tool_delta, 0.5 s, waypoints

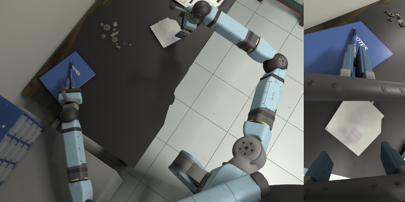R 190 1472 769, -37 93 6, 16 0 99, 94. L -304 1533 511, -8 27 96, 100 0 8, 9. Camera 2326, 4 96 27, 100 -4 0

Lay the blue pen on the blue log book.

R500500500500500500501 L496500501500500500514
